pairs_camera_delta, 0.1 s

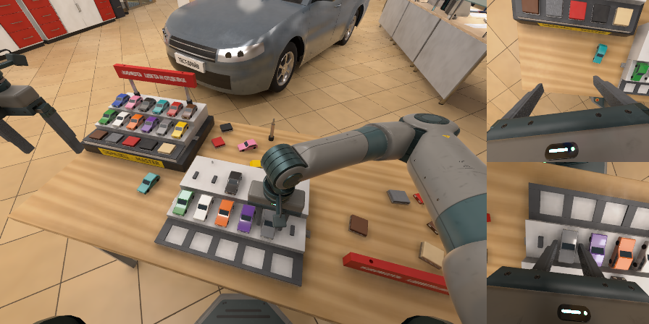R 78 181 563, 0 67 74, -97 -19 17, 52. L -519 -39 514, 0 66 75, 100 0 0, 128. Base. Head 0 48. Camera 596, 0 -67 -75

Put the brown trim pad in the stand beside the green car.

R: position x=+1 y=-18 z=-19 rotation rx=+0.0 ry=+0.2 rz=+0.2 | L: position x=+0 y=+0 z=+0 | base forward=+0 left=+0 turn_left=+0.0 | head pan=-0.2 tilt=+0.0
